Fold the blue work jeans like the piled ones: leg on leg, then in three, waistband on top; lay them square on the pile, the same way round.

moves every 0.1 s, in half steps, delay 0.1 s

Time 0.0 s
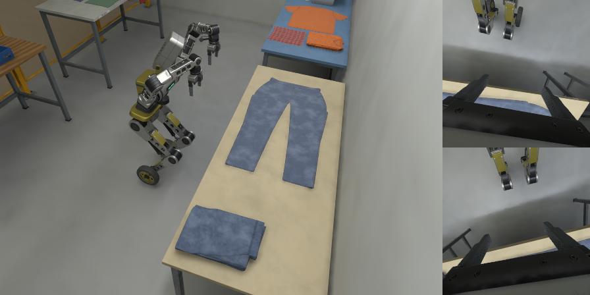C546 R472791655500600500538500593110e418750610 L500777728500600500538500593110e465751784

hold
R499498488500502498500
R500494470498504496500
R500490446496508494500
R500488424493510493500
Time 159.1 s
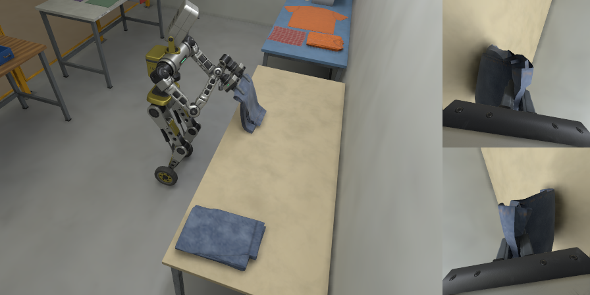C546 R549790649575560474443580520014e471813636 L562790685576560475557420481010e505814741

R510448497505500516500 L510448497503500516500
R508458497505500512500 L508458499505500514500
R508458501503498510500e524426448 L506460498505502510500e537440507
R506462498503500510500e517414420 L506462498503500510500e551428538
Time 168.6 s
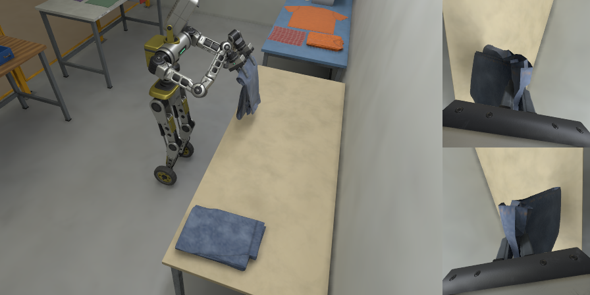C546 R550755642561575475430566528014e480768624 L564755677561575476570434473010e523769736

B500500457
R498498498 L498498500 B500500451
B500500446
L498498500 B500500441
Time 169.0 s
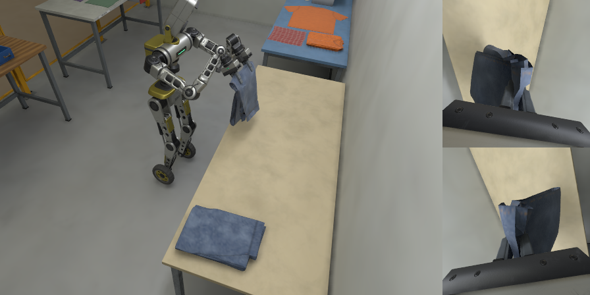C546 R539755623557575467435566538014e469768617 L558755656557575467565434463010e525769723

L498498500 B500500436
B500500431
B500500428
B500500425
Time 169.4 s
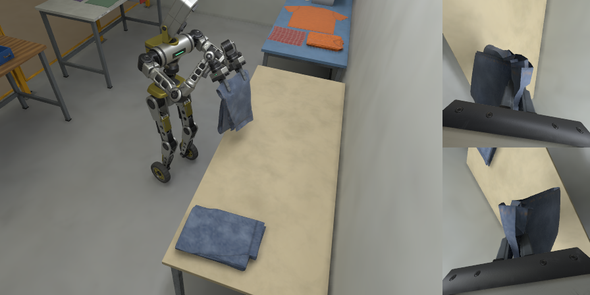C546 R522755605550576458442566548014e450768610 L547755634551575458558434452010e526769703

R498496500 B500500421
L498498500500502500500 B500500418
B500500417
B500500416
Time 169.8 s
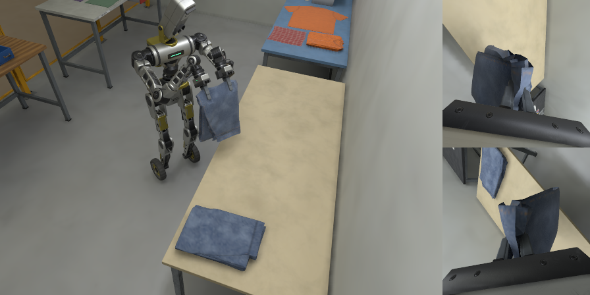C546 R491755582537576446457566562014e426768606 L522755604537575446543434438010e522769680

R498498502 B500500415
B500500415
B500500415
B500500416
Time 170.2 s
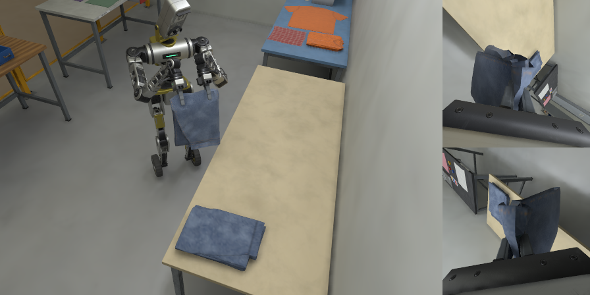C546 R456755570522576438474566571014e400768609 L492755583522575438526434429010e511769656

B500500418
B500500420
B500500422
B500500425
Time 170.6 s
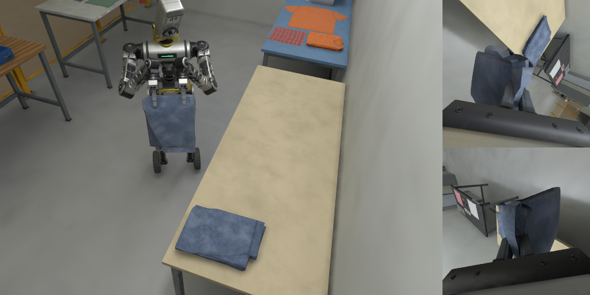C546 R421755566506576435492566575014e376768618 L459755570507575435508434425010e495769636

B500500429
B500500433
L502496502 B500500437
B500500442
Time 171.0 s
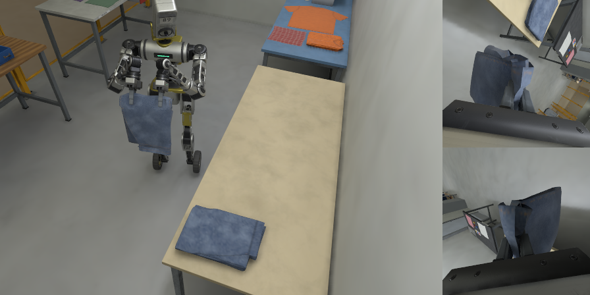C546 R391755570493576435508566575014e357768631 L428755566493575435492434425010e477769622

B500500447
L502498502 B500500453
R502498500 B500500459
L504498502 B500500465
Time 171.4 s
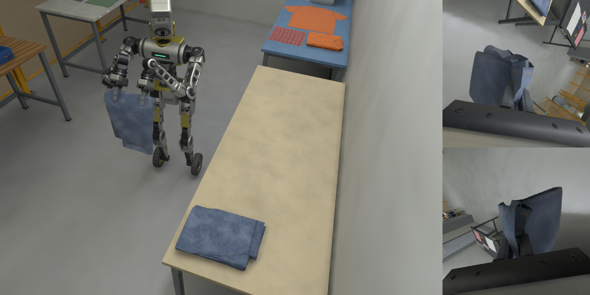C546 R370755577483576437519566573014e345768643 L406755567483575437481434427010e462769615

B500500471
B500500478
L502498502500500498500 B500500485
R502498502 B500500492
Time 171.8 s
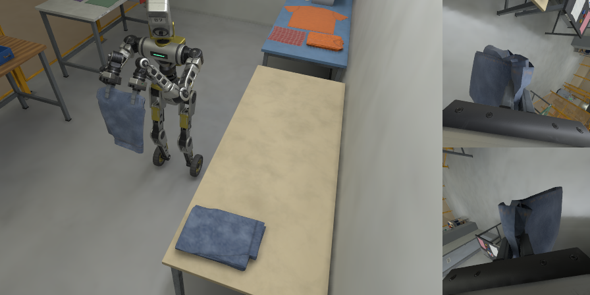C546 R359755581478576438525566571014e339768650 L395755568478575438475434429010e454769612

L502496500 B501500497
B504500500
L502498500 B509500500
R500498498 B515500500
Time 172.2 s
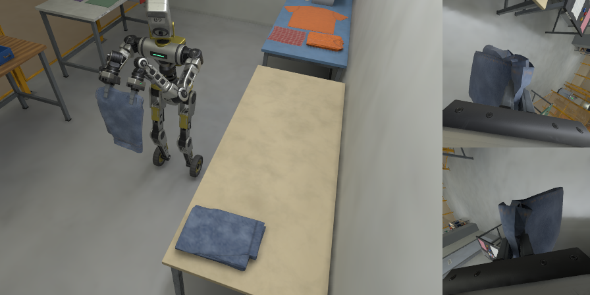C546 R358755581477575439526566571014e338768650 L394755568478576438474435429010e452768611

B520500500
B525500500
B530500500
B535500500
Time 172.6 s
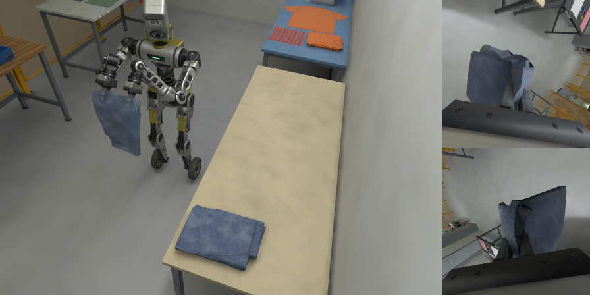C546 R355755572477576439526566571014e336767643 L391755559478576438474435429010e449768603

B539500500
B543500500
B548500500
B552500500
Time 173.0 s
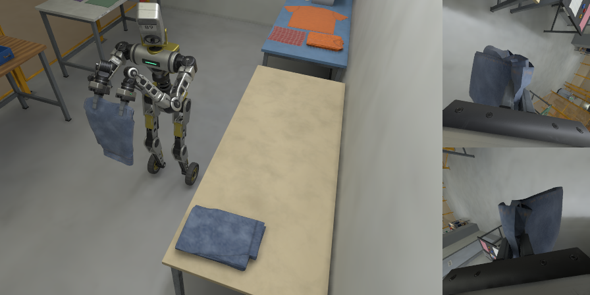C546 R349755555477576439526566571014e330767627 L385755542478576438474435429010e444768587

B555500500
B559500500
B562500500
B565500499
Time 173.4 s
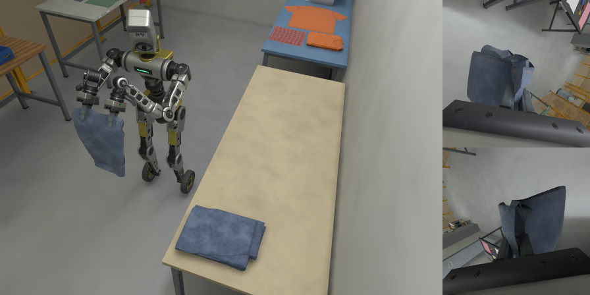C546 R341755532477576439526566571014e322767605 L377755519478576438474435429010e436768565

B567500499
B569500500
B571500500
B573500500
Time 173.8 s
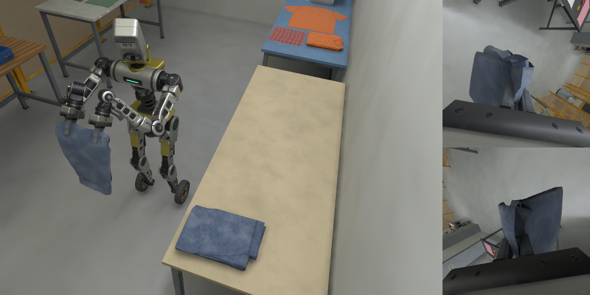C546 R331755504477576439526565571014e313767577 L367755492478576439474435429010e426768538

B574500500
B575500500
B575500500
B575500500
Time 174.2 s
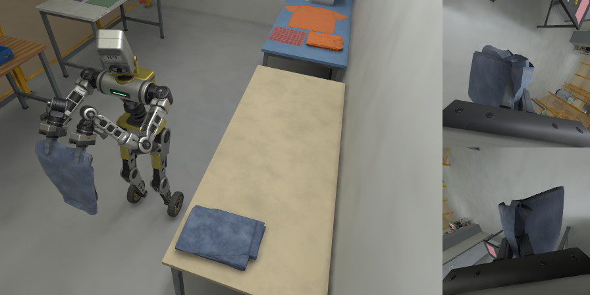C546 R322755478477576439526565571014e302767547 L357755465478576439474435429010e415768507

B575500500
B574500500
B573500500
B571500500
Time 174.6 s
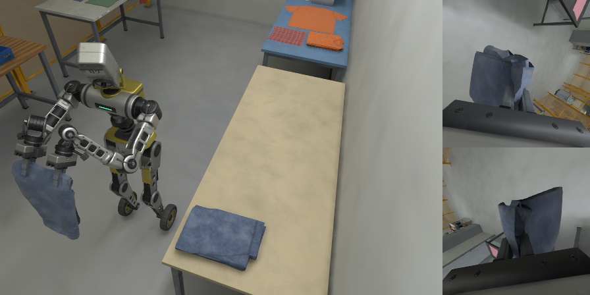C546 R311755447477576439526565571014e291767517 L347755434478576439474435429010e404768477

B569500500
B567500500
B565500500
B563500500
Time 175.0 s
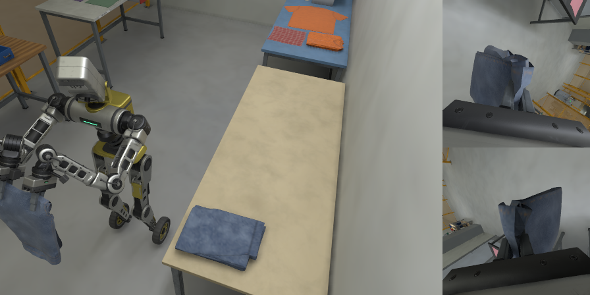C546 R300755415477576439526565571014e281767488 L335755402478576439474435429010e394768448

B559500500
B556500500
R500496504 B552500500
B548500500
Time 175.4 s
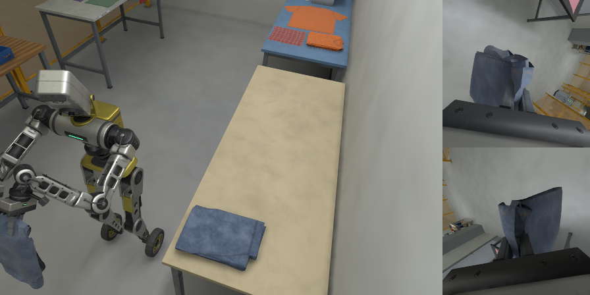C546 R292755394477576439526565571014e272767464 L328755381478576439474435429010e386768424

B544500500
B540500500
B535500500
B530500500
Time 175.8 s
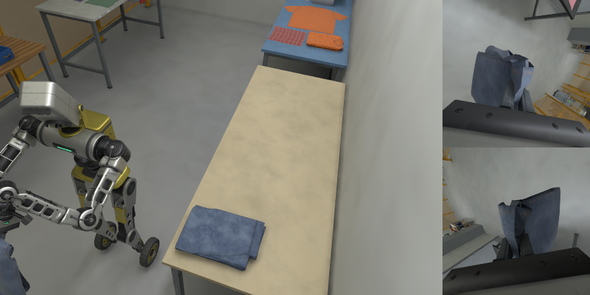C546 R285755374477576439526565571014e266767445 L321755361478576439474435429010e379768405

B525500500
B520500500
B515500500
B510500500
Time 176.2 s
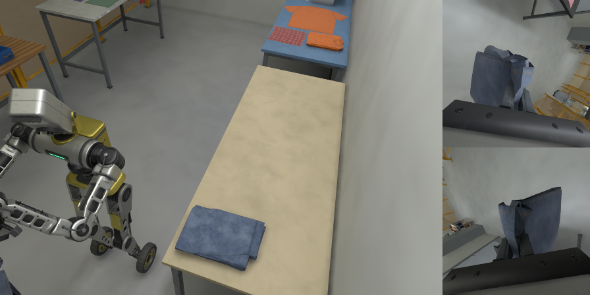C546 R281755364477576439526565571014e262767435 L317755351478576439474435429010e375768395

B505500500
B501500502
B500500507
B500500514
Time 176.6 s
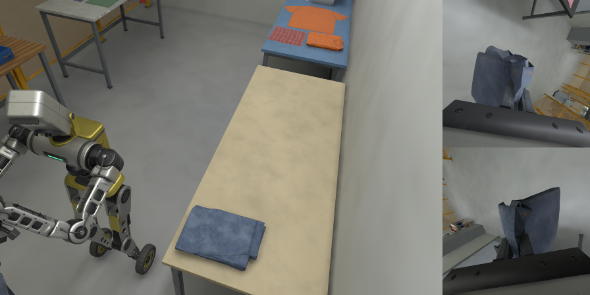C546 R281755363477576439526565571014e261767432 L317755350478576438474435429010e375768392

B500500521
B500500528
R502498502 B501499535
B501499541
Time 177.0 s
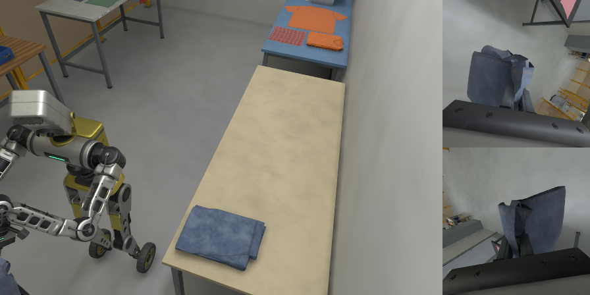C546 R290755358481576437521565573014e265767427 L327755348482576437479435427010e381768394

R502498500 L502498500 B500500546
B500501552
B500500558
L502498502 B500500563
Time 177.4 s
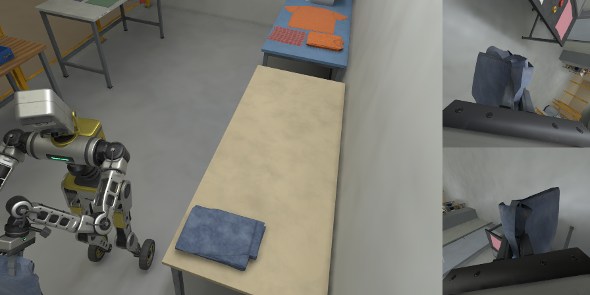C546 R311755351491576435510565575014e275767416 L348755347492576435490435425010e393768400

B500500567
L502498502 B500500571
L504496502498498500500 B500500574
B500500577
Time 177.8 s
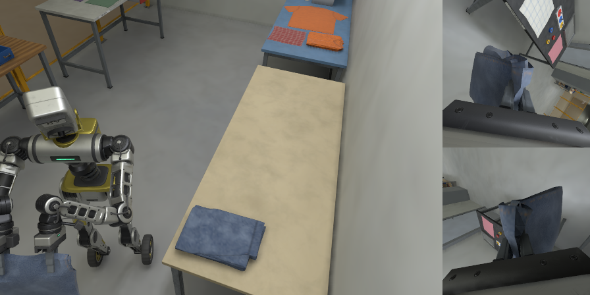C546 R340755347504576435495565575014e291767404 L378755350505576435505435425010e411769411

R500498502 L500498502 B500500580
B500500583
B500500584
B500500585
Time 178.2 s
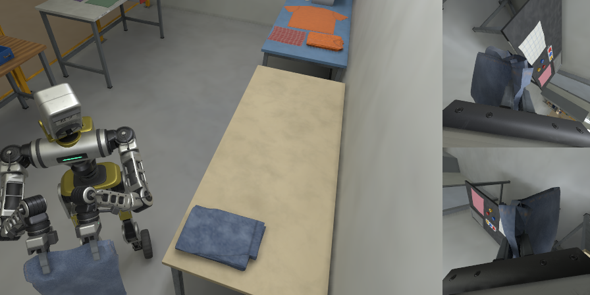C546 R375755350520576438477565572014e313767393 L411755362521575438524434429010e428769429

B500500585
B500500585
R500496502 B500500584
B500500583
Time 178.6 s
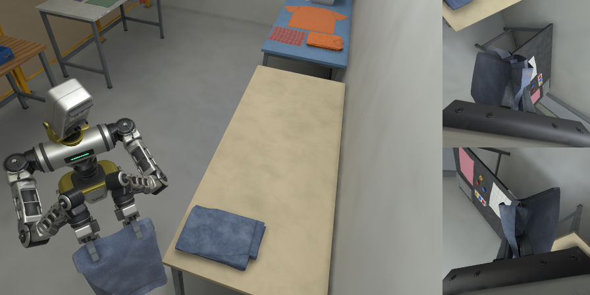C546 R410755362535576445459565564014e339767388 L442755383536575445541434437010e441769452

B500500581
B500500579
B500500576
B500500572
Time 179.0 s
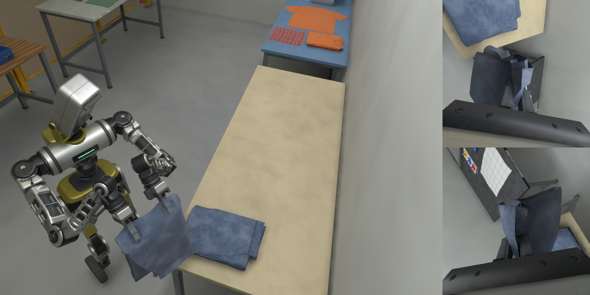C546 R440755381547576455445565552014e365767390 L465755409549575456555434449010e448769476

R498498500 B500500568
B500500564
B500500559
B500500554
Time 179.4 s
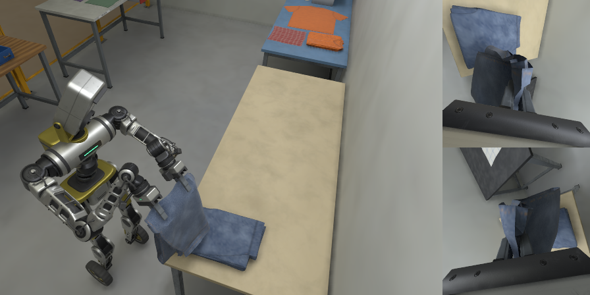C546 R460755402556576465436565540014e385767396 L479755435557575466564434461010e449769498

R496496498 B500500549
B500500543
L498498498 B500500536
B500500530
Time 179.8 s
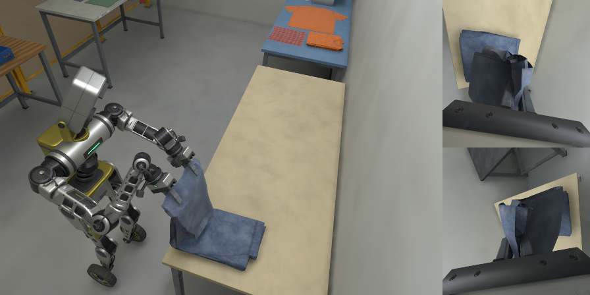C546 R471755419560576474431565530014e399767402 L486755454561575474569434470010e447769513

R498498498 B500500523
B500500517
R498498498 L498498498 B500500510
hold
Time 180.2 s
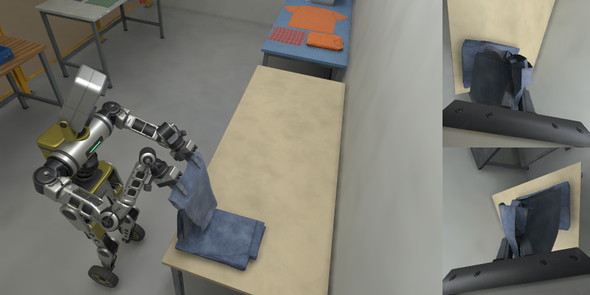C546 R475755427561576477429565526014e406767407 L488755462562575478571434475010e445769520

hold
hold
L498496502498500500500
hold
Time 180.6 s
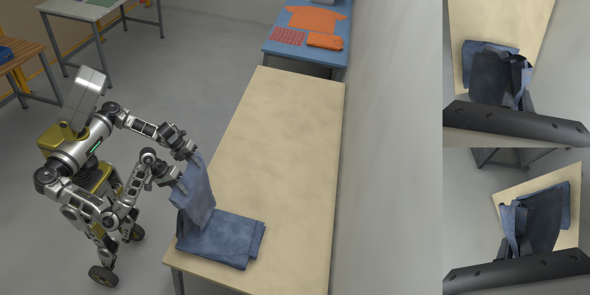C546 R475755427562576478429565526014e406767407 L488755463562575479571434475010e444769520

hold
L500498500500500500500
hold
hold
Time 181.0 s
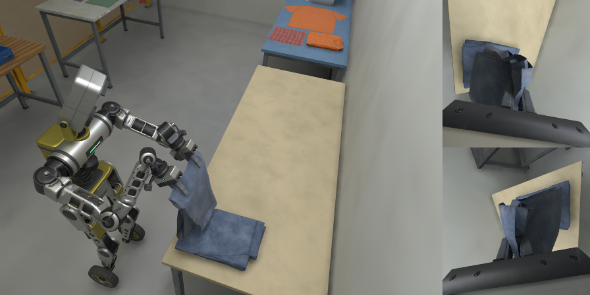C546 R475755427562576478429565526014e406767407 L488755463562575478571434475010e444769521

R498498500500500500500 L498498500
hold
hold
hold
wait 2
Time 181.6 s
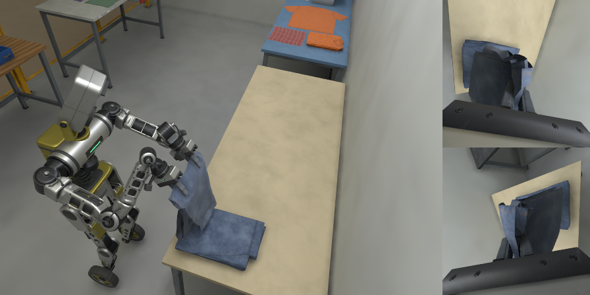C546 R475755427561576478429565526014e406768407 L488755463562575478571434475010e444768521

hold
hold
hold
hold
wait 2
